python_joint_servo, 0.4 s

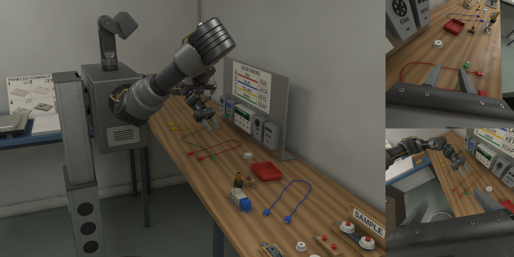R joints 148 45 -129 144 -14 4 -54, 375 -85 1209, 22 76 -61, 95 -31 -5, 110. L joints 64 49 -72 95 -42 15 -125, 576 169 935, 20 -81 -56, -97 -23 -2, 42. Torso joints 744. Base. Camera -172 -1363 1568, 36 87 -35, 92 -39 -2
right.servo_j([2.582, 0.794, -2.243, 2.511, -0.245, 0.069, -0.951])
right.gripper.move(0.110)
left.servo_j([1.109, 0.854, -1.265, 1.662, -0.735, 0.265, -2.175])
left.gripper.move(0.042)
torso.move(0.744)
base.move(0.000, 0.000, 0.000)

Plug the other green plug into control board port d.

left.servo_j([1.156, 0.702, -1.389, 1.520, -0.842, 0.444, -2.408])
